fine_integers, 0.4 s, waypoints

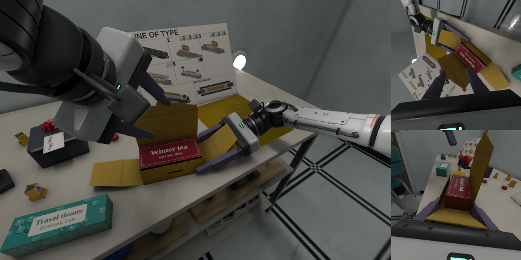R 481 2 17, -29 88 -37, 95 31 0, 91. L 434 84 190, 61 -20 -77, -66 41 -63, 64. Base. Camera 154 1 397, 76 1 -65, 1 -100 0
48063,242,1734,-12003,-16569,-8150,9142,43363,8385,18975,-13241,22290,-7056,6434,0,0,0

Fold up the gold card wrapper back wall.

48089,244,1736,-12032,-16571,-8115,8833,47874,10615,20734,-12288,22035,-6790,6434,-8,0,1
